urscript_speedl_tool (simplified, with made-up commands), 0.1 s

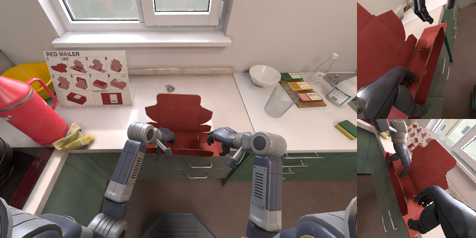R 156 572 295, -5 100 6, -61 -7 79, 45, tips 15 17 124, 21 77 125, 4 77 125, -12 77 122, -28 79 109. L -60 644 335, -11 99 -7, -66 -12 -74, 68, tips 15 -5 125, 21 -87 126, 4 -89 125, -12 -90 121, -27 -91 108. Base. Head 0 52. Camera 1467, 0 79 62, 100 0 0

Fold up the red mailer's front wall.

right: speedl(in_tool([0.040, -0.073, 0.001, -0.15, 0.13, 0.68]), a=5)
right: rq_move(135)
right: set_thumb([0.000, 0.000, 0.000])
right: set_index([0.000, 0.000, 0.000])
right: set_middle([0.000, 0.000, 0.000])
right: set_ring([0.000, 0.000, 0.000])
right: set_little([0.000, 0.000, 0.000])
left: speedl(in_tool([0.000, 0.000, 0.000, 0.00, 0.00, 0.00]), a=5)
left: rq_move(65)
left: set_thumb([0.000, 0.000, 0.000])
left: set_index([-0.002, -0.015, -0.005])
left: set_middle([0.000, 0.000, 0.000])
left: set_ring([0.000, 0.000, 0.000])
left: set_little([0.000, 0.000, 0.000])
set_base([0.000, 0.000, 0.00])
set_head([0.00, 0.00])
